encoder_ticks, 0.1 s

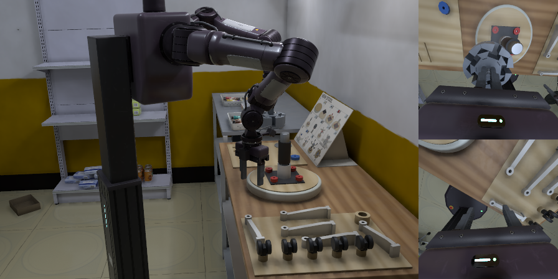R joints 82 59 -123 128 -59 -27 140, 282 -219 160, 1 0 -100, 22 -97 0, 65. L joints 102 10 -113 76 -72 17 -50, 539 37 304, -1 0 -100, -44 -90 0, 9. Torso joints 848. Base. Camera -400 -1264 693, 43 85 -30, 89 -46 -3
2985,2718,650,3507,1373,1740,3642,65,3210,2163,758,2909,1227,2240,1477,9,848,0,0,2048

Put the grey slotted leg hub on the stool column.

2985,2719,650,3507,1374,1740,3641,65,3207,2141,761,2890,1224,2244,1481,0,849,0,0,2048
